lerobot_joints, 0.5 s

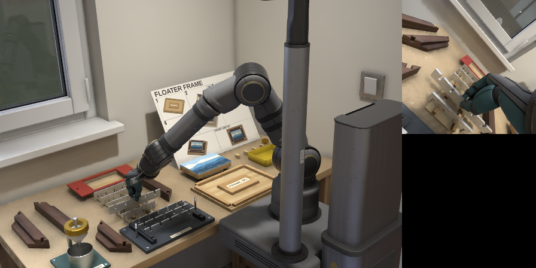R joints -76 23 -27 114 -56 28 99, 414 305 62, 11 0 -99, 99 1 11, 0, tips 13 32 104, 18 45 105, 3 45 105. Torso joints 523. Base. Camera -700 928 749, 73 -58 -36, -63 -77 -4
{"j1.pos": -75.7, "j2.pos": 23.4, "j3.pos": -26.9, "j4.pos": 114.1, "j5.pos": -55.8, "j6.pos": 27.5, "j7.pos": 99.3, "grip.pos": 0, "thumb_x.pos": 13.0, "thumb_y.pos": 32.1, "thumb_z.pos": 104.3, "index_x.pos": 17.9, "index_y.pos": 45.1, "index_z.pos": 105.2, "middle_x.pos": 2.9, "middle_y.pos": 44.9, "middle_z.pos": 105.4, "t1.pos": 522.6, "forward.pos": 0.0, "left.pos": 0.0, "turn_left.pos": 0.0}

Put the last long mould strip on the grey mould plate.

{"j1.pos": -86.2, "j2.pos": 5.6, "j3.pos": -21.6, "j4.pos": 130.8, "j5.pos": -57.3, "j6.pos": 42.6, "j7.pos": 106.5, "grip.pos": 0, "thumb_x.pos": 13.7, "thumb_y.pos": 37.0, "thumb_z.pos": 102.7, "index_x.pos": 17.6, "index_y.pos": 42.4, "index_z.pos": 104.5, "middle_x.pos": 3.1, "middle_y.pos": 42.9, "middle_z.pos": 104.5, "t1.pos": 522.7, "forward.pos": -0.1, "left.pos": 0.0, "turn_left.pos": 0.0}
